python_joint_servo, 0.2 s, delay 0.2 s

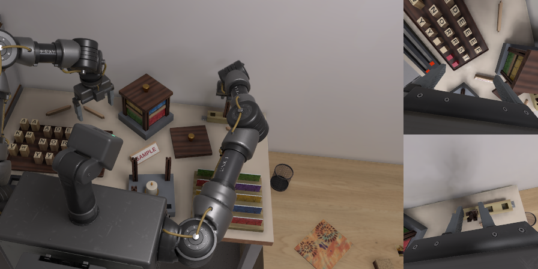R joints 103 18 -123 46 -49 15 -57, 809 -290 112, 50 5 -87, 10 -99 0, 34. L joints 133 12 -130 96 -57 38 -138, 541 150 201, 0 0 -100, 78 -62 0, 110. Torso joints 721. Base. Camera -411 -260 1266, 65 3 -76, 15 -98 10
right.servo_j([1.806, 0.306, -2.147, 0.801, -0.856, 0.265, -0.991])
right.gripper.move(0.034)
left.servo_j([2.315, 0.215, -2.261, 1.676, -0.994, 0.672, -2.414])
left.gripper.move(0.110)
torso.move(0.721)
base.move(0.000, 0.000, 0.000)

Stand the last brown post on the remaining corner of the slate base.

right.servo_j([1.806, 0.306, -2.149, 0.801, -0.855, 0.262, -0.992])
right.gripper.move(0.000)
